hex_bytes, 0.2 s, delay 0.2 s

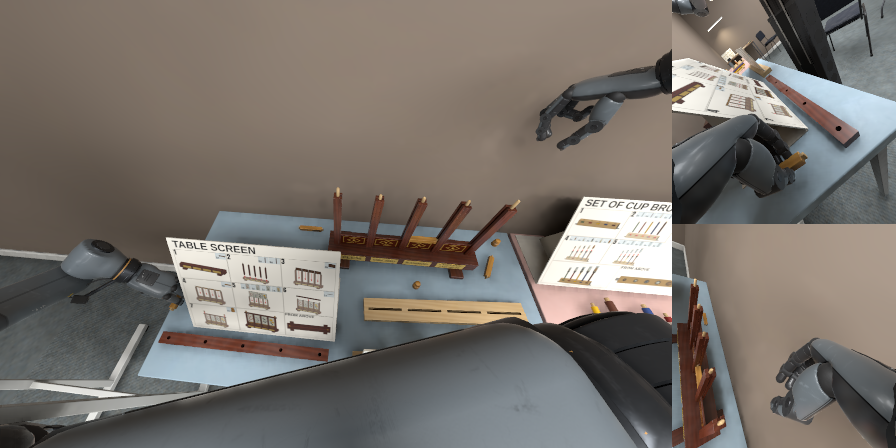R 441 269 400, 0 100 0, -53 0 85, 20, tips 17 29 124, 25 65 125, 6 65 125, -13 40 67. L -474 671 201, 0 100 0, -98 0 20, 10, tips 16 -35 123, 25 -61 125, 6 -61 124, -13 -41 58. Base. Head -12 55. Camera 723, 0 82 57, 100 0 0

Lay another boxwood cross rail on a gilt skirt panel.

800800800800800800CAA8008008008008008008008008008008008007FE8057F1800800800FFF8008008008008008008008008007FE7F07F2800800800800800
